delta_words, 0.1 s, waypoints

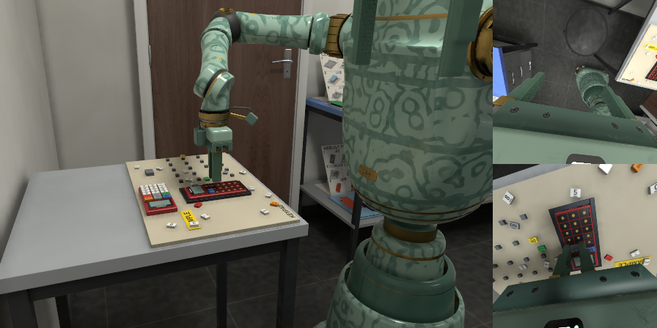R -67 322 851, 0 100 0, 36 0 -93, 16. L 151 22 393, 0 100 0, -38 0 93, 110. Base. Camera 372, 1 33 95, 100 -2 0

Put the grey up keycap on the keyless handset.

R left 14 down 5 near 16 tipaway 0 close 3 L right 1 up 1 tipaway 0 B500500500
